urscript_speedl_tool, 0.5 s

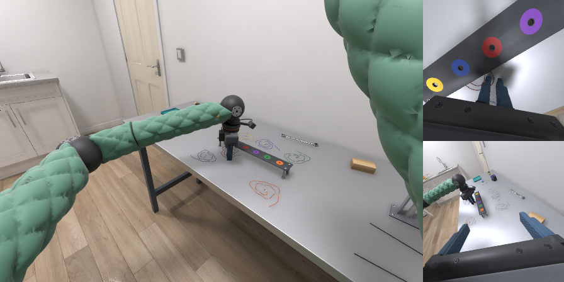R 494 200 357, -51 42 75, 85 9 52, 110. L 73 426 624, 0 100 0, 0 0 -100, 13. Camera 438, 0 49 87, 100 0 0

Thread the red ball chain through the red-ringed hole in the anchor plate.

speedl(in_tool([-0.001, 0.000, 0.000, 0.00, 0.00, 0.00]), a=5) # right
rq_move(0) # right
speedl(in_tool([0.001, 0.000, 0.001, 0.00, 0.00, 0.00]), a=5) # left
rq_move(255) # left
